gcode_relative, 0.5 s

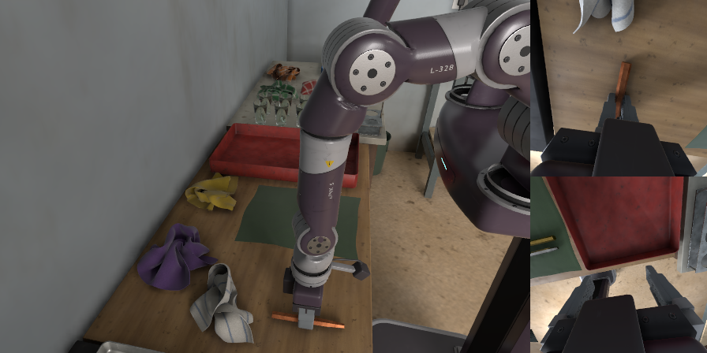R 330 -310 952, 0 0 -100, 0 -100 0, 94. L 367 277 795, 1 0 -100, 6 -100 0, 14. Base. Camera 319 734 1419, 22 -81 -55, -97 -26 -2

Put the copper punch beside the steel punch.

T2 G91 G1 X0.3 Y-3.0 Z25.3 A0.0 B0.1 C-1.0 S0.2
